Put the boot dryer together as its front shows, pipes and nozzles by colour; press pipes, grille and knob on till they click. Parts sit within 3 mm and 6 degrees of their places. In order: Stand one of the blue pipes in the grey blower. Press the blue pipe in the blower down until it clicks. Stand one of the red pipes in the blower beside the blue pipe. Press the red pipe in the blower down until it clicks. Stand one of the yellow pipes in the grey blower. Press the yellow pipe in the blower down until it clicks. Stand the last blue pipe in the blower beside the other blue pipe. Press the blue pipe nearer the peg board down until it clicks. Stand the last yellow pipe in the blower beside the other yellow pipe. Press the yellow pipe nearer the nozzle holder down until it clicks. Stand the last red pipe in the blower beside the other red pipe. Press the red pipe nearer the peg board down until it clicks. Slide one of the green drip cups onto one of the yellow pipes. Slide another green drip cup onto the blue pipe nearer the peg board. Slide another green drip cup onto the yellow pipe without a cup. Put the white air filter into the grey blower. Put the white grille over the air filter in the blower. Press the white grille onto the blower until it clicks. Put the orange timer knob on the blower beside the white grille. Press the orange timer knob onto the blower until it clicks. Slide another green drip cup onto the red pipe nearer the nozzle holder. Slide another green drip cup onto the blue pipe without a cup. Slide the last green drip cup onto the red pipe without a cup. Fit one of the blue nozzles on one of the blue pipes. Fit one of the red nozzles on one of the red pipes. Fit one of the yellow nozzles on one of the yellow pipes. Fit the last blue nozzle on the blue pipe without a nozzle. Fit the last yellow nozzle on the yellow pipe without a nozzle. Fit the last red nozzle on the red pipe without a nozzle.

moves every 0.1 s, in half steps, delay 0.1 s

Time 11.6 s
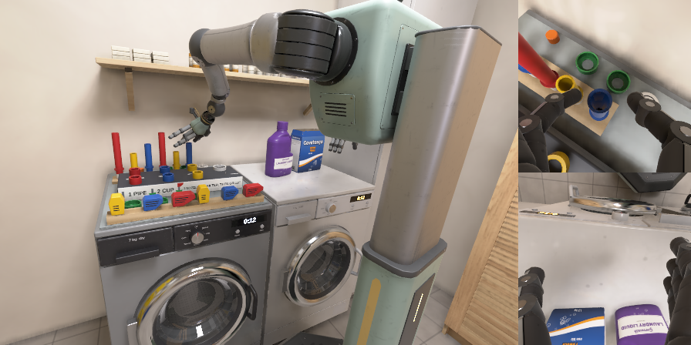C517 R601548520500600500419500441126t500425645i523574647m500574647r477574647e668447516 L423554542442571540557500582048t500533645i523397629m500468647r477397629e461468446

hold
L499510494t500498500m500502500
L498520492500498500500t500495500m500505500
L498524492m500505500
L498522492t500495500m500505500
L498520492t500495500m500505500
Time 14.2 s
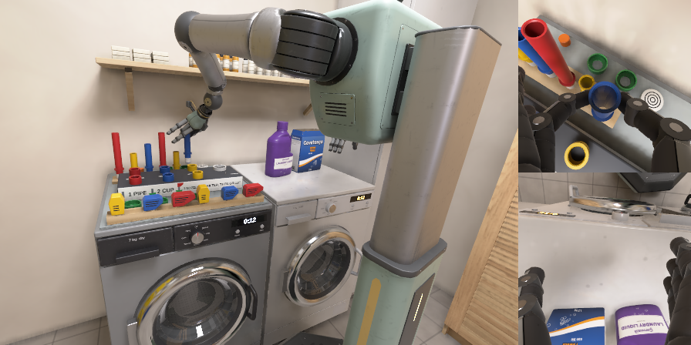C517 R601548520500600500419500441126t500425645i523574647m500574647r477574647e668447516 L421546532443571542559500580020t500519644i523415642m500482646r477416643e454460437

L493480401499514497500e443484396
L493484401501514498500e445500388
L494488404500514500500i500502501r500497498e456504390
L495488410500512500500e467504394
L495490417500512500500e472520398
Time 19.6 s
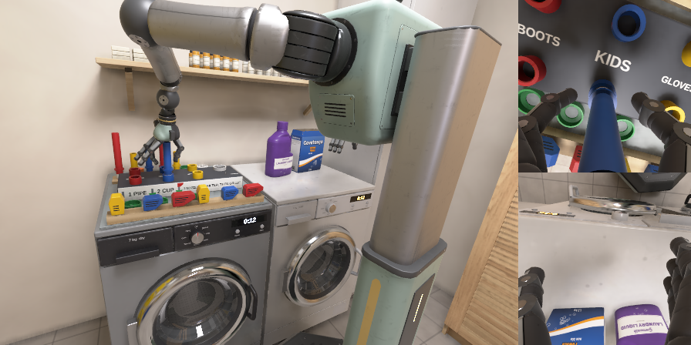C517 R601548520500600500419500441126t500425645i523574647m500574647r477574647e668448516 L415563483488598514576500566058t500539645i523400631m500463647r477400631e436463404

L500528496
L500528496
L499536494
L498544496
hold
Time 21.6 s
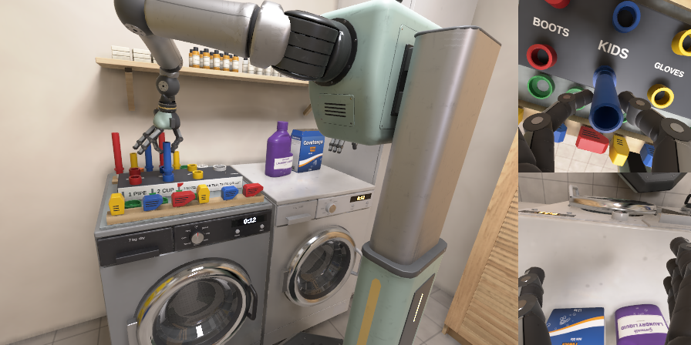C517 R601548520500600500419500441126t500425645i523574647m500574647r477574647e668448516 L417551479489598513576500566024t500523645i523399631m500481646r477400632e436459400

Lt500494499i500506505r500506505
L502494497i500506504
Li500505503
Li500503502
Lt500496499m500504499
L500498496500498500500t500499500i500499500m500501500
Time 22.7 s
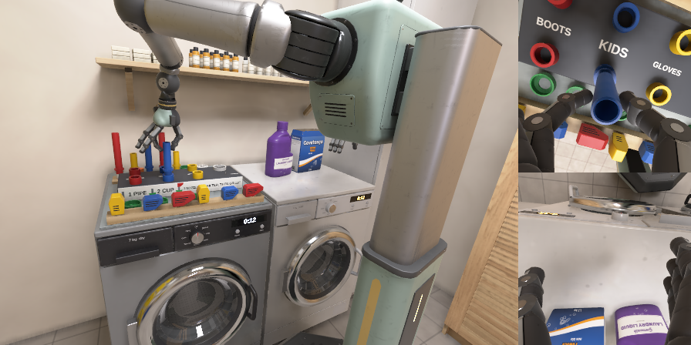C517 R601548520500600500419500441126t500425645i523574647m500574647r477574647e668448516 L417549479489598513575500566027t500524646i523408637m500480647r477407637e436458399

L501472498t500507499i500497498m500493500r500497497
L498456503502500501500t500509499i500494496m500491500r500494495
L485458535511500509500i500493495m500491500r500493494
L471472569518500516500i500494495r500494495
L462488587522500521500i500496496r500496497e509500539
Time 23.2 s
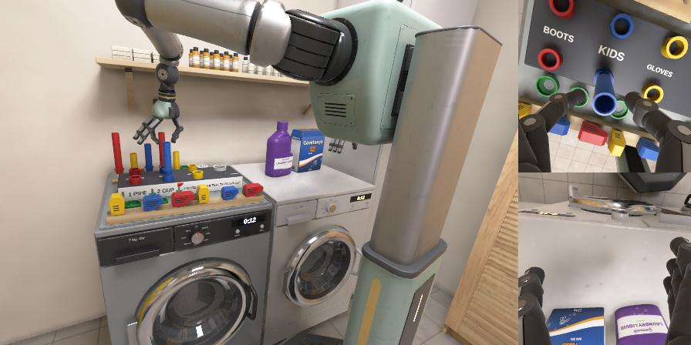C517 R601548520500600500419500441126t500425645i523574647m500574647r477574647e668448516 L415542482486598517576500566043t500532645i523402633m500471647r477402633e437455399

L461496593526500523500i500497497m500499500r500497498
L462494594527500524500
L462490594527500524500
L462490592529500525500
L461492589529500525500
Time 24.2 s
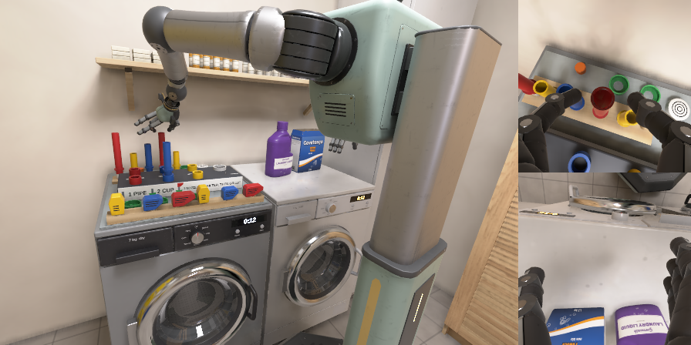C517 R601548520500600500419500441126t500425645i523574647m500574647r477574647e668447516 L395540528454571553575500566048t500534645i523398629m500468647r477397629e441465418

hold
L500512496t500498500m500502500
L498526496t500495500m500505500
L498530496m500505500
L498526496t500495500m500505500
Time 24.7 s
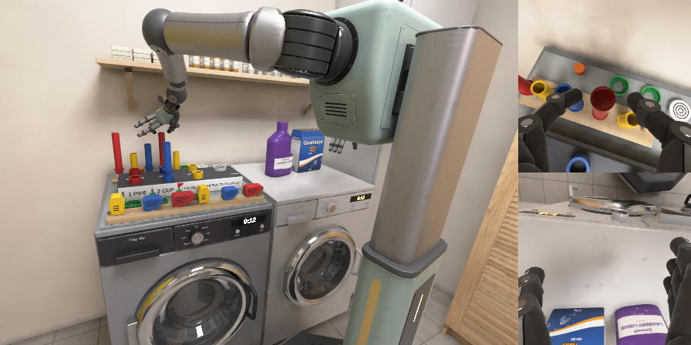C517 R601548520500600500419500441126t500425645i523574647m500574647r477574647e668447516 L395543528454570554575500566045t500532645i523398629m500470647r477397629e441466418

L500520496t500495500m500505500
L500516496t500495500m500505500
L500510496t500495500m500505500
L499506497t500495500m500505500
L501502498t500495500m500505500
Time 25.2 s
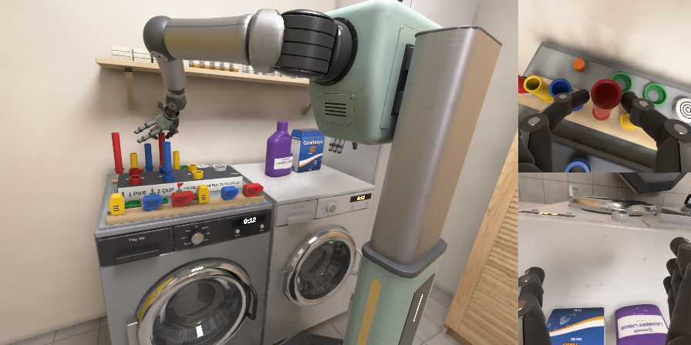C517 R601548520500600500419500441126t500425645i523574647m500574647r477574647e668448516 L395549527454571554575500566031t500525645i523398629m500477647r477397629e441469419

Lt500495500m500505500
Lt500499500m500501500
Lt500490496i500501501m500518493r500502501
Lt500478490i500503503m500534482r500504504
Lt500470485i500505505m500543472r500506505
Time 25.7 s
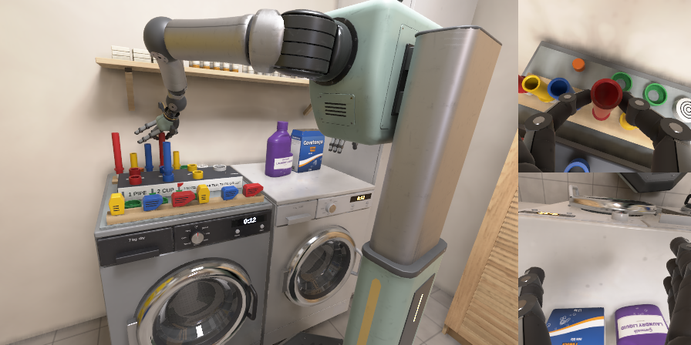C517 R601548520500600500419500441126t500425645i523574647m500574647r477574647e668447516 L395549528454570554575500566022t500521645i523398629m500482646r477399631e441469419

L499492497i500506505m500542473r500506505
L499486497i500506505r500506505
L502478497i500506505m500542474r500506505
L502470497i500507505r500507505
L499460497
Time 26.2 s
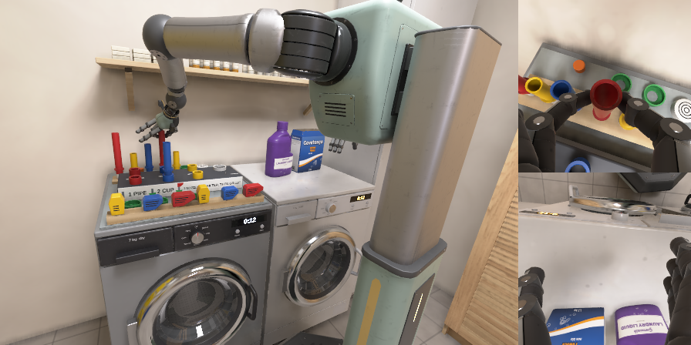C517 R601548520500600500419500441126t500425645i523574647m500574647r477574647e668448516 L395545527453570554575500566020t500520644i523407637m500482646r477408638e441467418

L500454496i500505503
L502452482i500505503r500503502
L500456462i500505503
L497464437
L497472418i500504502
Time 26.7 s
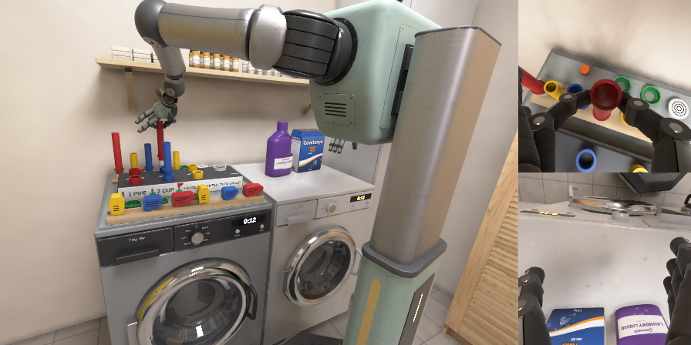C517 R601548520500600500419500441126t500425645i523574647m500574647r477574647e668448516 L395535522453570554575500566020t500520644i523415642m500482646r477413641e439462413

L496478405
L496480405e486484416
L497482406498500499500i500503501r500499499e492488415
L496484408
L497486414i500503501r500501500
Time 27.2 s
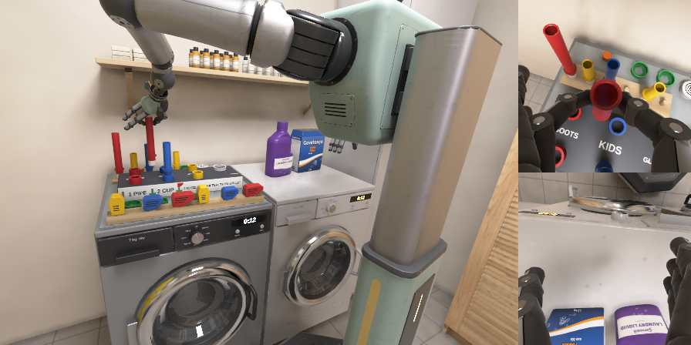C517 R601548520500600500419500441126t500425645i523574647m500574647r477574647e668448516 L394529497453570554575500566020t500520644i523419644m500482646r477413641e435458389

L498486423i500503501r500503501
L498488435i500502501r500504502
L498492447r500505502
L500496462r500505502
L501500475
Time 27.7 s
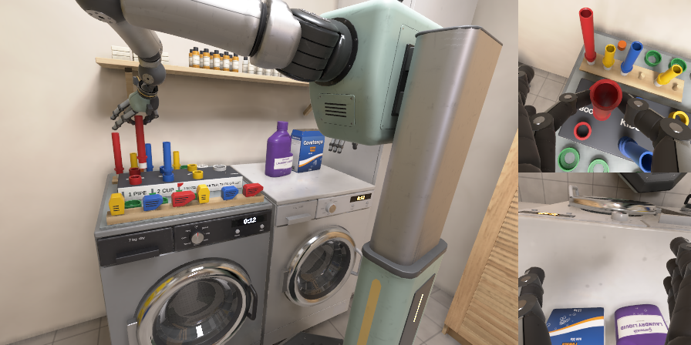C517 R601548520500600500419500441126t500425645i523574647m500574647r477574647e668448516 L392527480453571553575500566020t500520644i523422645m500482646r477418643e435460369

Lr500503502
hold
L503498499
hold
hold
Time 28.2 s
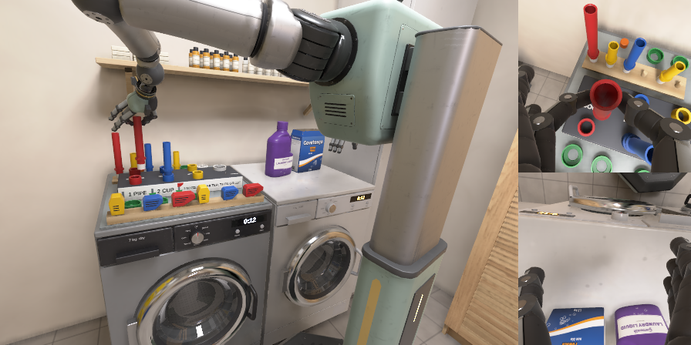C517 R601548520500600500419500441126t500425645i523574647m500574647r477574647e668447516 L392527478453571553575500566020t500520644i523422645m500482646r477422645e436461366

hold
L501498484
L500500469
L499500464
L500502467
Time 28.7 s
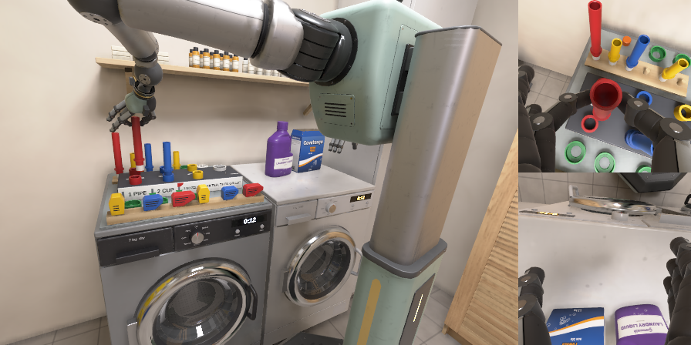C517 R601548520500600500419500441126t500425645i523574647m500574647r477574647e668448516 L392528474453571553575500566020t500520644i523423645m500482646r477422646e436462363

L499502471
L500502474
L501500479
L502500482
L501502487
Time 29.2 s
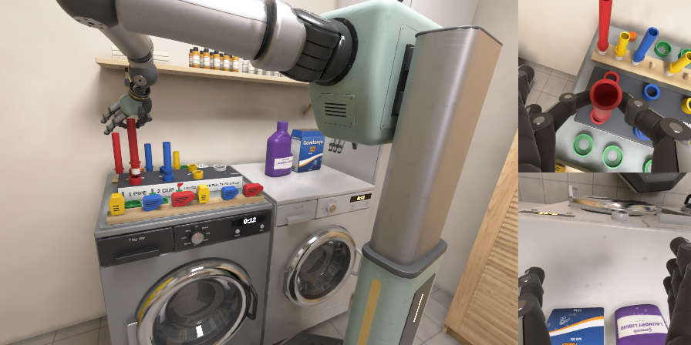C517 R601548520500600500419500441126t500425645i523574647m500574647r477574647e668447516 L392529467453571553575500566020t500520644i523423645m500482646r477422646e438465355

L501502491
L501506494
L502510497
L503516499
L503516499
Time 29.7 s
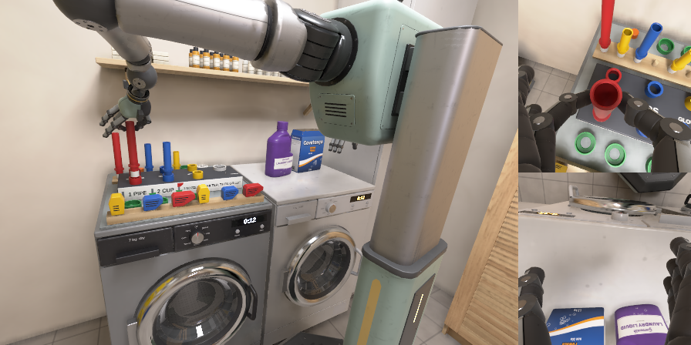C517 R601548520500600500419500441126t500425645i523574647m500574647r477574647e668447516 L392531465453571553575500566020t500520644i523423645m500482646r477422646e438466354

L501510498
L501502498
hold
hold
hold
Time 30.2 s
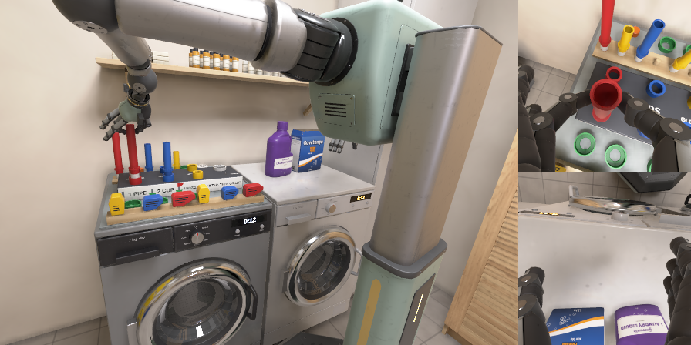C517 R601548520500600500419500441126t500425645i523574647m500574647r477574647e668447516 L392533466453571553575500566020t500520644i523423645m500482646r477422646e438467354

hold
L503496499
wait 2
L503498499
hold
Lt500478490m500534482
L501504498493500493500t500492498m500513496
L500510500483500485500t500501500m500500501
L499510502480500483500m500500499e489468552
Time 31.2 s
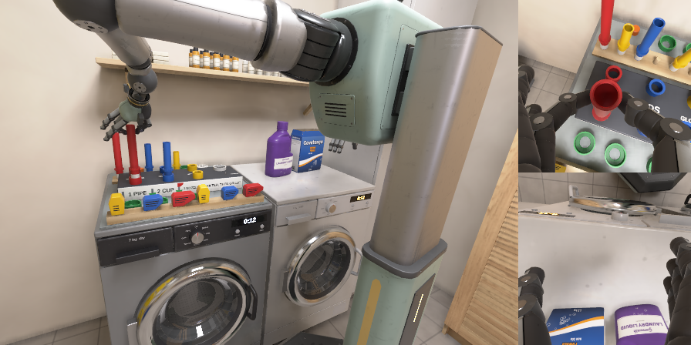C517 R601548520500600500419500441126t500425645i523574647m500574647r477574647e668447516 L392534466455573552575500566021t500520644i523423645m500482646r477422646e438466356

L501510503480500483500m500500499
L500504500480500483500t500500499m500500499
L500500500478500482500t500502500m500498500
L498510503478500482500t500508500i500492496m500493500r500492496
L495526508480500483500t500513500i500485492m500488500r500486492
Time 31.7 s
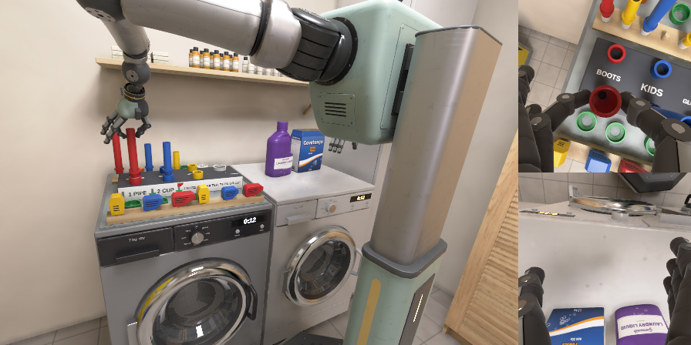C517 R601548520500600500419500441126t500425645i523574647m500574647r477574647e668447516 L391537466469588537576500566026t500523644i523423645m500479646r477422646e435459370

L493540512480500483500t500514500i500481488m500488500r500486492
L492548514480500483500t500512500i500487491m500488500r500487491
L491546511477500483500i500489492r500489492
L492538509481500486500m500496500r500491493
L499530506489500491500i500495496r500494495
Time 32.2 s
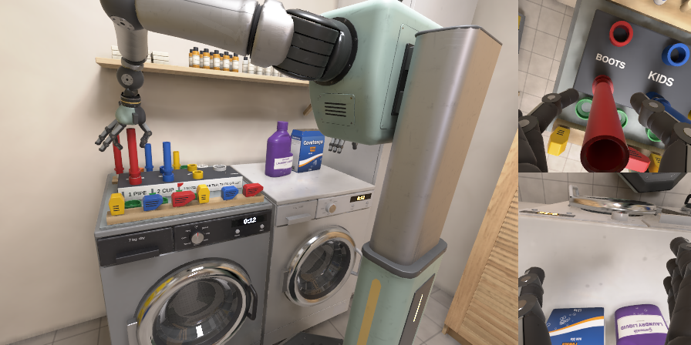C517 R601548520501600500419500441126t500425645i523574647m500574647r477574647e668447516 L389548469485597518576500566057t500538644i523402633m500464646r477404635e435458393

L503528499r500497497
L503526495
L501526494r500498498
L499536494
L497542498
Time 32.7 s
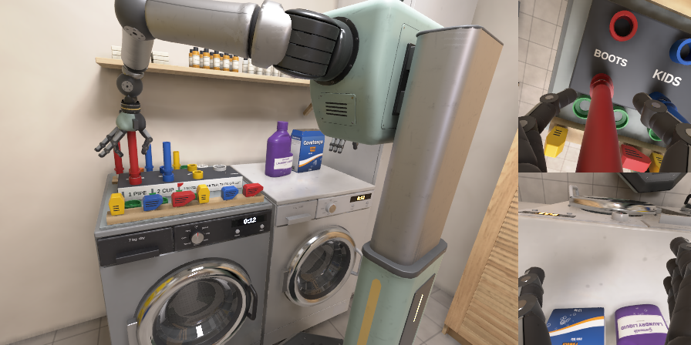C517 R601548520500600500419500441126t500425645i523574647m500574647r477574647e668447516 L390554470489598514575500566059t500540644i523398629m500463646r477400632e436461400

L497542498
hold
hold
hold
L496512495t500497500m500503500r500498498
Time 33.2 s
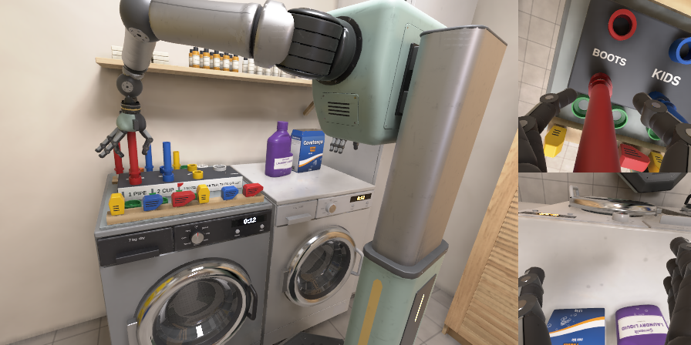C517 R602548520500600500419500441126t500425645i523574647m500574647r477574647e667447517 L390554470490599513575499566059t500540644i523398629m500463646r477399631e436462402

L497482493t500493500m500507500
L500454488t500490500m500510500
L510430480t500488500m500511500
L515434476t500489500m500512500
L513452482t500489500m500512500
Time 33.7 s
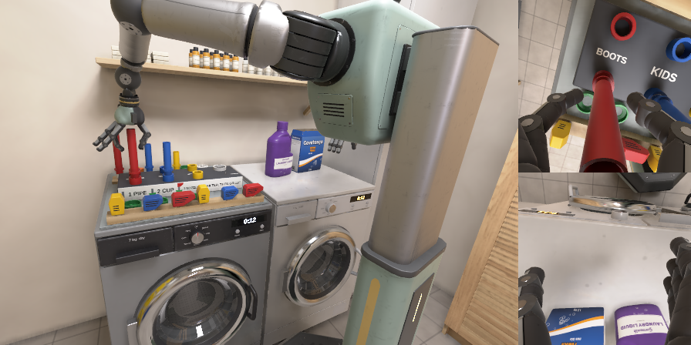C517 R600548520501600500419500441126t500425645i523574647m500574647r477574647e668448516 L390544468489598513576500566039t500530644i523398629m500473647r477400631e436456395

L507476493t500489500m500512500e504482500
L501490498t500489500m500505500e504488509
L499492502t500500499m500502499
L500490500t500499499i500502502m500506497r500500499
L499482497i500504503r500502501
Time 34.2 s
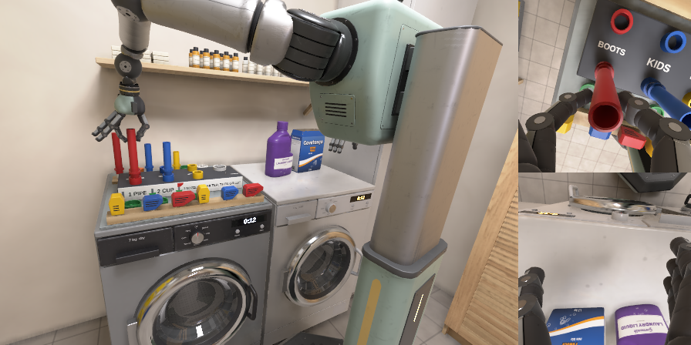C517 R601548520500600500419500441126t500425645i523574647m500574647r477574647e668447516 L391539467489598513576500565024t500522646i523398629m500480648r477400631e436453394

L502480497t500496499i500505504m500508498r500502502
L502484497t500495499r500501500
Li500506504m500506499
L503496499
Li500505504r500498498
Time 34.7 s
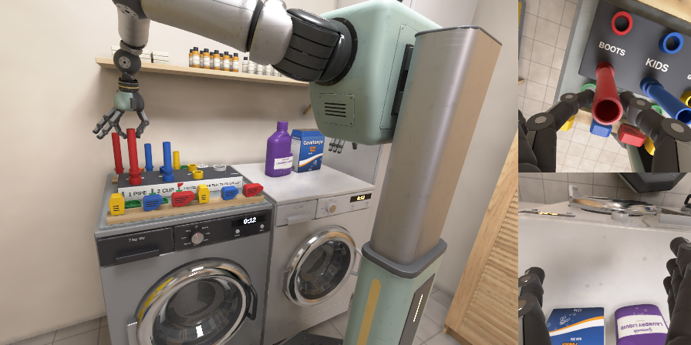C517 R601548520500600500419500441126t500425645i523574647m500574647r477574647e668448516 L391537466488598513576500566023t500523645i523404634m500482647r477406636e437452394

Lt500496499i500502502m500505499r500497498
L501496498500498500500t500499500i500499499m500502500r500498499
Lt500501500i500498498m500500499r500499499
Lm500499500
L502498497500502500500t500501500
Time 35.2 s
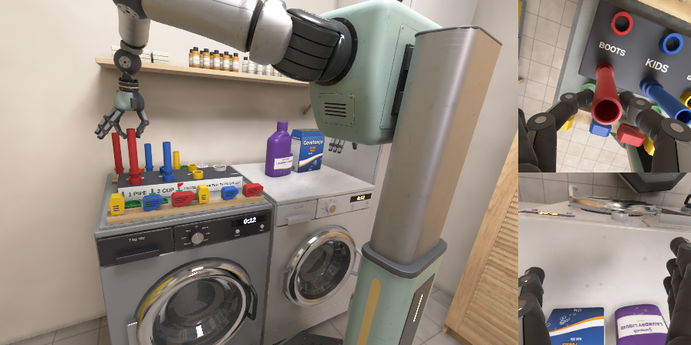C517 R601548520500600500419500441126t500425645i523574647m500574647r477574647e668448516 L391536466488598513575500566025t500524646i523407636m500481648r477407637e437452394

L502496497t500501500m500499500r500502502
L502490497t500503500m500497500
L501474498t500506499i500497498m500492499r500497498
L504458500502498501500t500509499i500495496m500489499r500492494
L519444512509494508500t500509499i500494495m500490499
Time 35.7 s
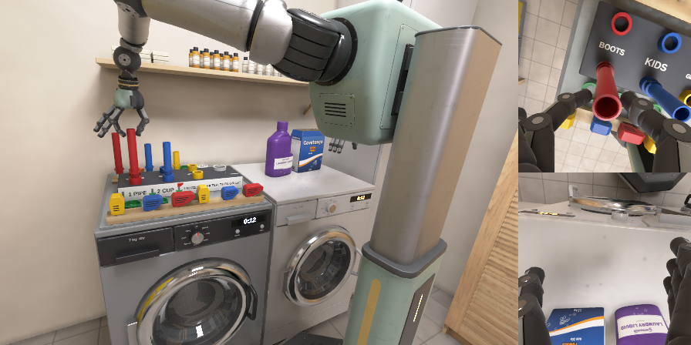C517 R601548520500600500419500441126t500425645i523574647m500574647r477574647e668447516 L391534466489598513576500565031t500527645i523405635m500478647r477408638e437451394

L530438528515490517500t500505500i500495496r500495495
L538448549521488520500t500502500m500497500r500496496
L539468569522488521500r500496496
L532492584522488518500i500499499r500496496
L525512591519490514500
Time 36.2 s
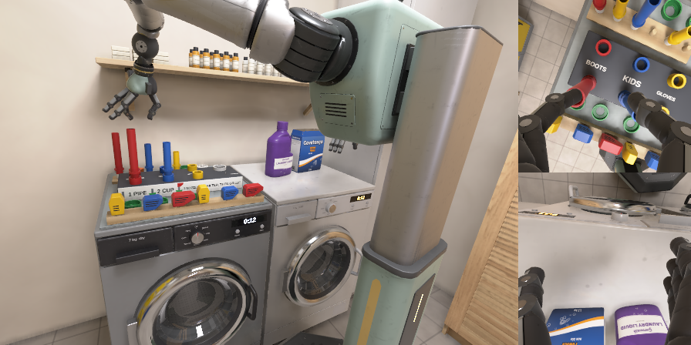C517 R601548520500600500419500441126t500425645i523574647m500574647r477574647e668447516 L398521477473593526569500572048t500534645i523398630m500468646r477403634e438447388

L523528592517492515500
L520540585515494514500
L518550580513494513500
L516554576510494514500r500496497
L517558572509494513500e518528580
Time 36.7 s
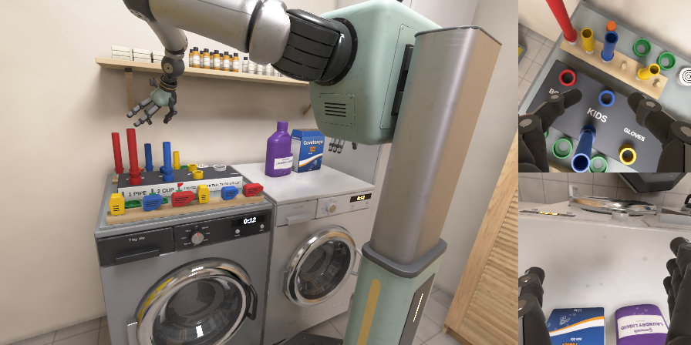C517 R601548520500600500419500441126t500425645i523574647m500574647r477574647e668447516 L403529502459584536563498577048t500534645i523398629m500468646r477403634e439452404

L517564572509494513500
L516568569509494513500r500496496
L515568566507494511500
L515568563507496511500r500496497
L514570561507496511500r500497498
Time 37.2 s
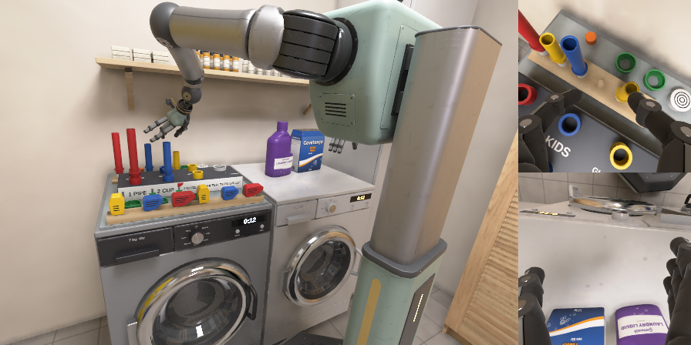C517 R601548520500600500419500441126t500425645i523574647m500574647r477574647e668447516 L407547522448577538559499581048t500534645i523398629m500468646r477401632e445462425

L510568551506496509500r500497497
L509558539505496508500
L504534519504498505500r500498498
hold
hold
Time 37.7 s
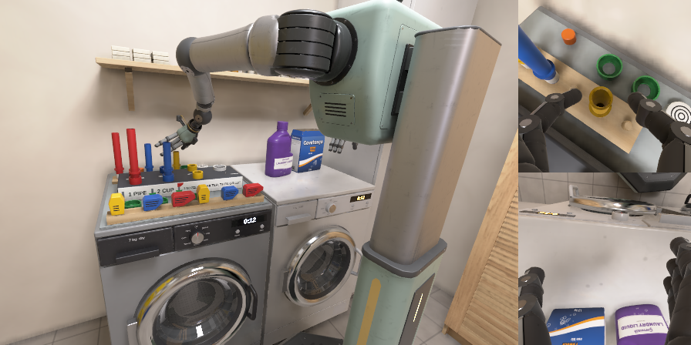C517 R601548520500600500419500441126t500425645i523574647m500574647r477574647e668448516 L410563535441571540556500583048t500534645i523398629m500468646r477400631e454476439

hold
hold
hold
L499500497
hold
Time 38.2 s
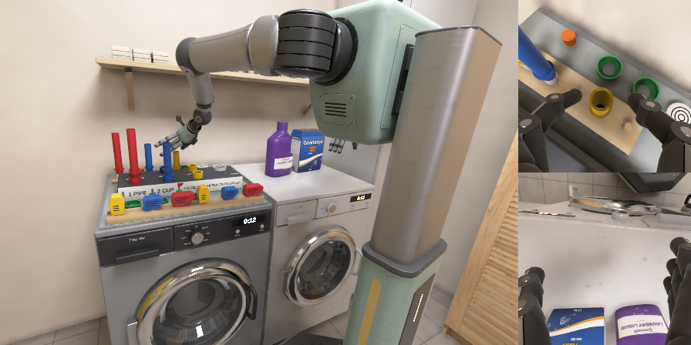C517 R601548520500600500419500441126t500425645i523574647m500574647r477574647e668448516 L410563535441571540556500583048t500534645i523398629m500468646r477399631e454476439

hold
hold
L498512496t500497500m500503500r500498498
L496524495t500495500m500505500
L496528495
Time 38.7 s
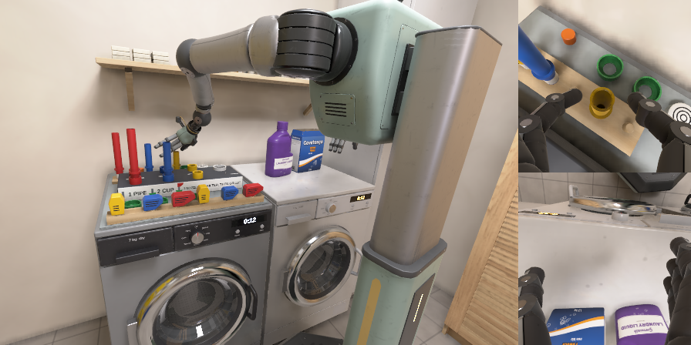C517 R601548520500600500419500441126t500425645i523574647m500574647r477574647e668448516 L409565535441571540556500583046t500533645i523398629m500469647r477399631e454476439

L496524495t500495500m500505500r500498498
L499522494t500495500m500505500
L499516497t500495500m500505500
L499510497t500495500m500505500
L500506496t500495500m500505500
